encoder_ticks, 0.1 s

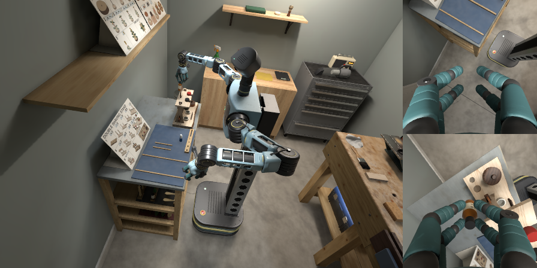R joints 85 71 -85 56 -92 89 17, 473 -594 253, 0 0 -100, -85 53 0, 12, tips 18 -14 131, 19 14 131, -19 15 131, -19 -15 131. L joints 74 135 -69 133 -59 75 -155, 263 419 341, 24 -26 -93, -87 -48 -9, 21, tips 19 18 131, 19 -19 131, -19 -19 131, -19 18 131. Torso joints 817. Base. Camera 250 1031 1155, 0 -74 -67, -99 -9 11
3013,2857,1085,2684,1005,3062,2238,12,18,-14,131,19,14,131,-19,15,131,-19,-15,131,2888,3587,1264,3562,1371,2901,289,21,19,18,131,19,-19,131,-19,-19,131,-19,18,131,817,0,0,2048

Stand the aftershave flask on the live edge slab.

2912,2891,1067,2700,1046,2948,2217,12,18,-14,132,19,14,131,-19,4,127,-19,-4,127,2887,3586,1265,3561,1371,2902,289,21,19,19,132,19,-19,131,-19,-19,131,-19,18,131,817,0,0,2048
